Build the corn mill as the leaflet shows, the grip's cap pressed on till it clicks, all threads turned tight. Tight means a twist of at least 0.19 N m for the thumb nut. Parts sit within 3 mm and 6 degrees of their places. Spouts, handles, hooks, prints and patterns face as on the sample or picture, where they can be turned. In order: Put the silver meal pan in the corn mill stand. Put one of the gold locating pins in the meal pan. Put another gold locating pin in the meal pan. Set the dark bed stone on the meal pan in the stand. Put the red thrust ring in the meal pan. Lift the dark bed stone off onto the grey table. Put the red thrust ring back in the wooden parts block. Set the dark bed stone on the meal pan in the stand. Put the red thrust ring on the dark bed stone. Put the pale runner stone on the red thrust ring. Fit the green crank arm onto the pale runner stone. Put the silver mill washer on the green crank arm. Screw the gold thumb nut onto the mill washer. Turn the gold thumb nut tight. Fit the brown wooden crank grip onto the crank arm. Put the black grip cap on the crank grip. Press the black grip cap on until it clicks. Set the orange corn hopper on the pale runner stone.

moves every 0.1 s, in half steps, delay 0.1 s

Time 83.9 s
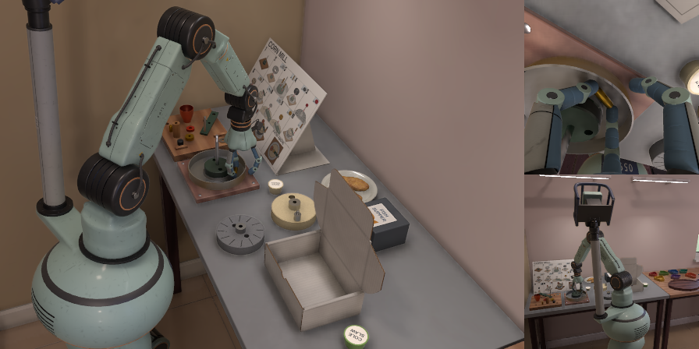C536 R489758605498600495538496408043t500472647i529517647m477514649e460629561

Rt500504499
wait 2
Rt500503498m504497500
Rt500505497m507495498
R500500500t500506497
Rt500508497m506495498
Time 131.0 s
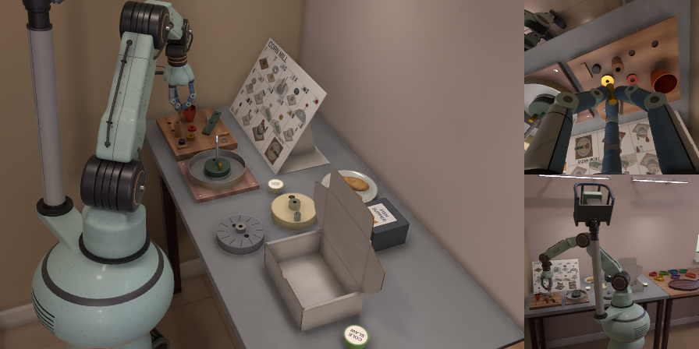C536 R443729649500600500549501587006t500489646i510506646m491506646e434630573

R561466418498510499500
R561468419498510499500
R561468419498510499500
R561472419498510499500
R560484417498510499500
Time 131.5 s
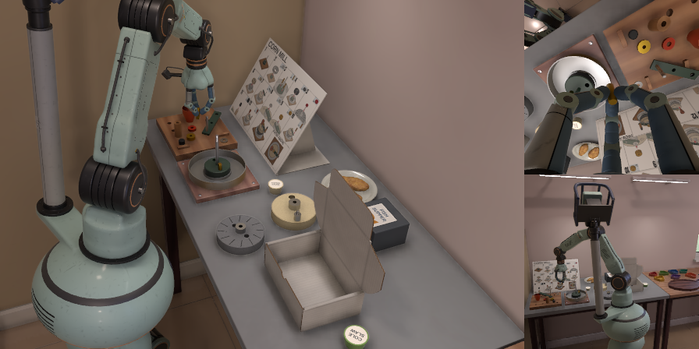C536 R459720627500600500557500582006t500489646i510506646m491506646e439617555

R552520429498508499500
R543556445498506499500
R524578469498504499500
R509580489
R503562499
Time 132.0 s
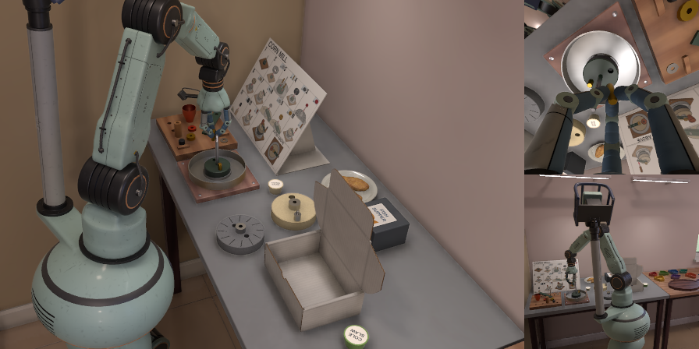C536 R470732612500600499562501579006t500489646i510506646m491506646e443615548

R500536500
R500516500
hold
hold
hold
R498504499503500497500
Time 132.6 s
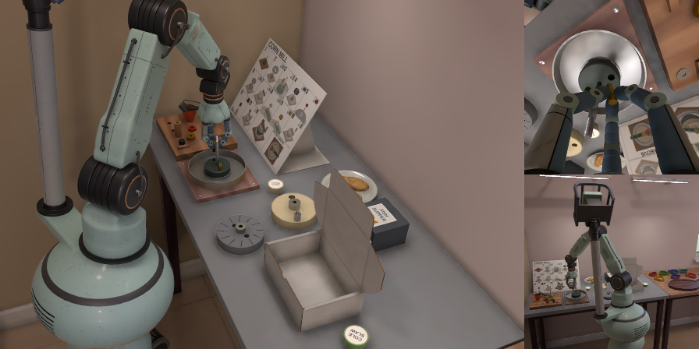C536 R470739612500600499562501579006t500489646i510506646m491506646e446618553

R499510497507500494500
R499520497512500492500
R499526497515500491500t500516491i483491489m517491488
R499526497512500492500
R498524499509500495500
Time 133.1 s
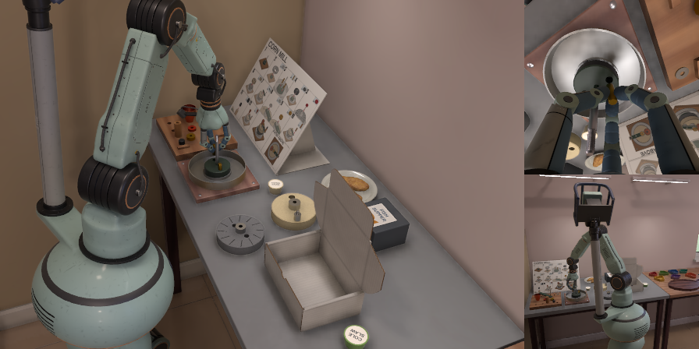C536 R470743612505600507561491578006t500489646i510506646m491506646e445617552

R498520499
R500516500
R500512500
R500510500
R500508500
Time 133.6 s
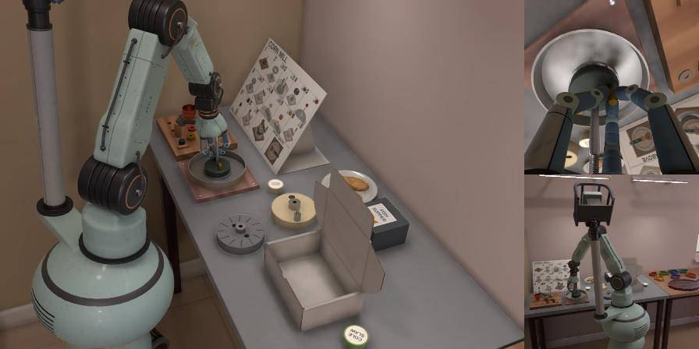C536 R470748612508599511561487578006t500489646i510507646m491506646e446618553

hold
hold
R500508500
R500510500
R500510500i484491490m517490490
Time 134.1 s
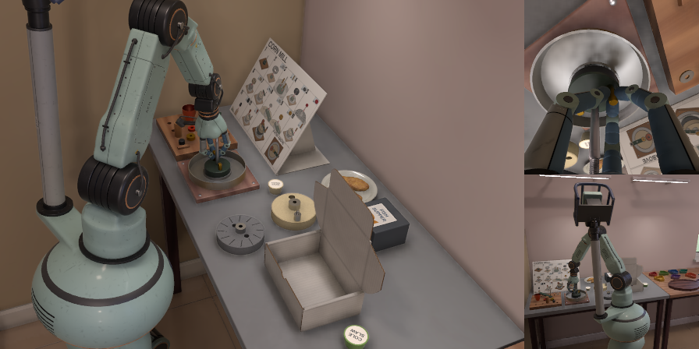C536 R470749612508599511561487578006t500489646i510507645m492506646e446618554

hold
hold
Rt500511494i487492493m513492493
Rt500504498i496497498m505497498
Rt500499500i501500500m499500500
Rt500497500i503501500m498501500
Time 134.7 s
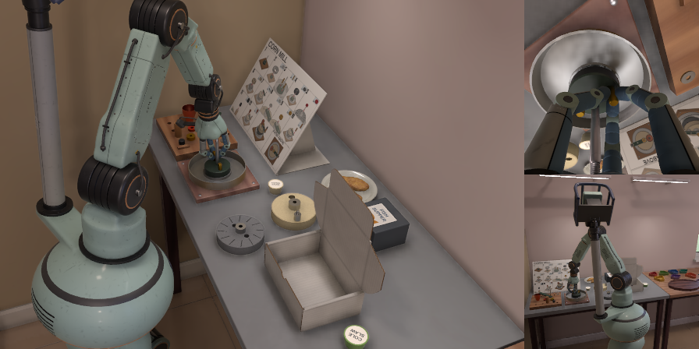C536 R470749612508599511561487578008t500489646i510508646m491507646e446619554

Rt500495500i504502500m496502499
Rt500493500i506502500m494503499
Ri504501500m494502500
Rm496501501
R500498500t500499501i501500501
